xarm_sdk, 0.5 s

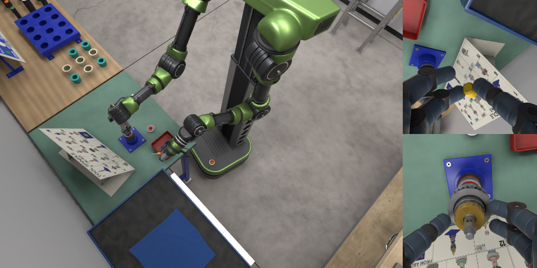R 619 -87 1051, 0 0 -100, -20 98 0, 40, tips 0 -29 145, 12 28 147, -12 28 146. L 525 183 1131, 51 -27 -82, 75 61 26, 12, tips 0 12 146, 12 -24 147, -12 -11 147. Base. Camera 592 595 2257, -23 -33 -92, -86 51 3
right.set_servo_cartesian([618.9, -87.4, 1051.1, 179.9, 0.3, -168.5])
right.set_gripper_position(271)
right.move_thumb(0.0, -29.3, 145.3)
right.move_index(11.5, 28.0, 146.7)
right.move_middle(-11.5, 28.1, 146.4)
left.set_servo_cartesian([524.6, 183.0, 1130.9, 162.4, 30.9, 119.8])
left.set_gripper_position(83)
left.move_thumb(0.0, 12.0, 145.8)
left.move_index(11.5, -23.7, 146.6)
left.move_middle(-11.5, -11.1, 147.5)
base.move(0.0, 0.0, 0.0)

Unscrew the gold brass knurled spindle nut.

right.set_servo_cartesian([619.0, -87.4, 1051.2, 179.9, 0.3, -168.5])
right.set_gripper_position(169)
right.move_thumb(0.0, -21.6, 145.2)
right.move_index(11.5, 18.8, 146.7)
right.move_middle(-11.5, 20.7, 146.4)
left.set_gripper_position(0)
left.move_thumb(0.0, 4.4, 142.9)
left.move_index(11.5, -24.4, 147.1)
left.move_middle(-11.5, 0.5, 143.1)
base.move(0.1, 0.0, 0.0)
